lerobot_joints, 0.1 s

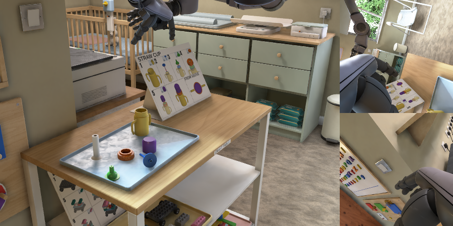R joints 46 -19 52 56 -58 10, 667 144 455, -23 93 -28, 97 24 0, 96, tips 15 -12 123, 26 105 124, 5 106 125, -16 106 122, -40 102 103. L joints 2 70 108 116 -74 -108, 437 383 443, 47 -25 -84, 37 93 -7, 71, tips 15 12 123, 26 -104 124, 5 -44 75, -11 -40 66, -27 -37 60. Torso joints 755. Base. Camera -207 1194 631, 54 -75 -38, -81 -59 1
{"right_j1.pos": 46.0, "right_j2.pos": -18.5, "right_j3.pos": 51.9, "right_j4.pos": 55.6, "right_j5.pos": -58.4, "right_j6.pos": 9.7, "right_grip.pos": 100, "right_thumb_x.pos": 15.0, "right_thumb_y.pos": -12.1, "right_thumb_z.pos": 123.1, "right_index_x.pos": 25.9, "right_index_y.pos": 105.5, "right_index_z.pos": 124.4, "right_middle_x.pos": 5.0, "right_middle_y.pos": 106.4, "right_middle_z.pos": 125.3, "right_ring_x.pos": -16.1, "right_ring_y.pos": 106.2, "right_ring_z.pos": 121.7, "right_little_x.pos": -39.7, "right_little_y.pos": 102.1, "right_little_z.pos": 103.2, "left_j1.pos": 2.0, "left_j2.pos": 69.7, "left_j3.pos": 107.8, "left_j4.pos": 116.5, "left_j5.pos": -74.1, "left_j6.pos": -108.4, "left_grip.pos": 74, "left_thumb_x.pos": 15.0, "left_thumb_y.pos": 12.3, "left_thumb_z.pos": 123.0, "left_index_x.pos": 25.8, "left_index_y.pos": -104.4, "left_index_z.pos": 124.5, "left_middle_x.pos": 5.0, "left_middle_y.pos": -43.8, "left_middle_z.pos": 74.9, "left_ring_x.pos": -11.3, "left_ring_y.pos": -40.3, "left_ring_z.pos": 66.3, "left_little_x.pos": -26.9, "left_little_y.pos": -37.0, "left_little_z.pos": 60.0, "t1.pos": 754.7, "forward.pos": 0.0, "left.pos": 0.0, "turn_left.pos": 0.0}

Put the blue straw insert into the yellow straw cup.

{"right_j1.pos": 46.0, "right_j2.pos": -18.6, "right_j3.pos": 52.6, "right_j4.pos": 55.2, "right_j5.pos": -58.7, "right_j6.pos": 10.3, "right_grip.pos": 100, "right_thumb_x.pos": 15.0, "right_thumb_y.pos": -12.0, "right_thumb_z.pos": 123.1, "right_index_x.pos": 25.9, "right_index_y.pos": 105.4, "right_index_z.pos": 124.4, "right_middle_x.pos": 5.0, "right_middle_y.pos": 106.3, "right_middle_z.pos": 125.3, "right_ring_x.pos": -16.1, "right_ring_y.pos": 106.2, "right_ring_z.pos": 121.8, "right_little_x.pos": -39.7, "right_little_y.pos": 102.0, "right_little_z.pos": 103.2, "left_j1.pos": 2.2, "left_j2.pos": 70.1, "left_j3.pos": 107.9, "left_j4.pos": 116.9, "left_j5.pos": -74.0, "left_j6.pos": -108.2, "left_grip.pos": 75, "left_thumb_x.pos": 15.0, "left_thumb_y.pos": 11.9, "left_thumb_z.pos": 123.1, "left_index_x.pos": 25.9, "left_index_y.pos": -104.4, "left_index_z.pos": 124.4, "left_middle_x.pos": 5.0, "left_middle_y.pos": -43.8, "left_middle_z.pos": 75.1, "left_ring_x.pos": -11.2, "left_ring_y.pos": -40.4, "left_ring_z.pos": 66.2, "left_little_x.pos": -26.8, "left_little_y.pos": -37.0, "left_little_z.pos": 59.8, "t1.pos": 740.5, "forward.pos": 0.1, "left.pos": 0.0, "turn_left.pos": 0.0}
